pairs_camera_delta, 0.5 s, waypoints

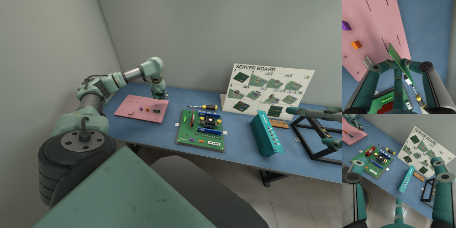R 368 -1 271, -6 -20 98, 99 8 7, 142, tips 0 -82 147, 71 41 147, -71 41 147. L -73 -116 754, 3 46 89, -1 -89 46, 2, tips 0 12 145, 4 -5 143, -5 -5 143. Base. Head 38 48. Camera 575, 0 -66 -75

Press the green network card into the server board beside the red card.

R: position x=+0 y=+0 z=+0 rotation rx=+0.1 ry=+0.0 rz=+0.0 | L: position x=+93 y=+56 z=-57 rotation rx=+2.8 ry=-19.0 rz=-44.2 grip=+46 thumb thumb_x=+0 thumb_y=-37 thumb_z=-30 index index_x=-36 index_y=+23 index_z=-44 middle middle_x=+36 middle_y=+23 middle_z=-44 | base forward=+0 left=+0 turn_left=+0.0
